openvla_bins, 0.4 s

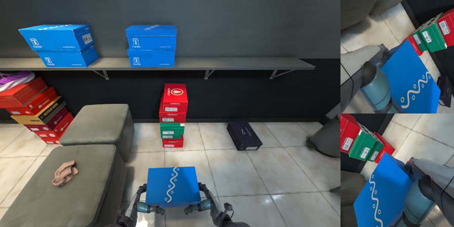R 99 427 650, -91 2 41, 41 -3 91, 119, tips 21 -44 130, 30 161 129, 6 163 130. L -69 428 646, 89 -2 46, 46 2 -89, 119, tips 21 44 130, 30 -161 130, 6 -163 130. Base. Head 0 42. Camera 1101, 0 -74 -67

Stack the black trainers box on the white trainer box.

125 60 96 128 129 129 255 128 128 128 128 127 128 128 126 128 126 58 96 129 127 128 255 128 128 128 128 129 128 128 129 128 128 128 128 128 128
